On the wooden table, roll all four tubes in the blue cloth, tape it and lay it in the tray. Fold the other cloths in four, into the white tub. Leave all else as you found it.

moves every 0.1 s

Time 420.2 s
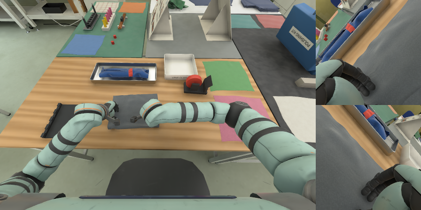C558 R494628320500600500501500600022t513522605i518557605m503556605e568590296 L448627317500600500500500400023t512479605i518443605m503443605e397609245 E500552

Rt500505500i500495500m500495500 L500500501m500504500
R500499501t500505500i500495500m500495500 Lt500494499i500504500m500504500
Rt500505500i500495500m500495500 Lm500504500
R501499501t500505500i500495500m500495500 L501500501t500495500i500504500m500504500
Rt500505500i500494500m500495500 L501500501i500504500m500504500
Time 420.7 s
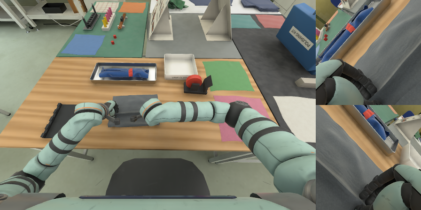C559 R494628320500600500501500600008t513528605i518549606m503549605e568590296 L448627318500600500500500400011t512472604i518448605m503449605e397608246 E500552

Rt500505500i500494500m500495500 Lt500497500i500504500m500504500
R500499500t500505500i500494500m500495500 L501500500t500495500i500504500m500504500
R500499501t500506500i500493499m500494500 L500500501i500504500m500505500
Rt500506500i500493499m500494500 L500500501t500496500i500504500
R501500500t500507499i500494498m500494499 L500500501t500495500i500505500m500505500
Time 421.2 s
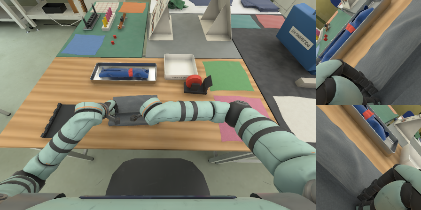C558 R494627321500600500501500600000t513532606i518543606m503543607e568589296 L448627319500600500500500400001t512468605i518453605m503454605e397608246 E500552

R501500500t500508497i499494498m501496498 Lt500495500i500505500m500505500
Rt501518493i498489495m501493496 Lt500494500i500506500m500505500
Rt503526489i498485493m501491495 Lt500499500i500506499m500506500
Rt503528488i498483492m501490495 Lt500495499i500504499m500502499
Lt501486496i499509497m501505498
